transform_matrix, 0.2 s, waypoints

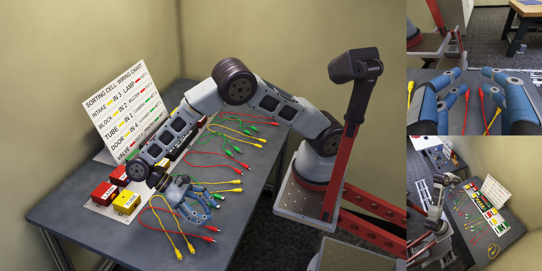R 570 395 107, -84 -7 -53, -8 100 -1, 36, tips 18 -31 147, 18 21 147, -18 21 147, -18 -21 147. Base. Camera 270 1027 930, 35 -72 -60, -91 -42 -2
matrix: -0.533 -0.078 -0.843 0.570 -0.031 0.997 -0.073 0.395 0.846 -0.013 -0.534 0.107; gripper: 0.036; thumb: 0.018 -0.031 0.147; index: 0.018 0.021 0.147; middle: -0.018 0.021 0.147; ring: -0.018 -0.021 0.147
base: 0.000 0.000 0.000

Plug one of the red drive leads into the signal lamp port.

matrix: -0.494 -0.075 -0.866 0.568 -0.032 0.997 -0.068 0.410 0.869 -0.006 -0.495 0.083; gripper: 0.023; thumb: 0.018 -0.020 0.146; index: 0.018 0.017 0.146; middle: -0.018 0.017 0.146; ring: -0.018 -0.017 0.146
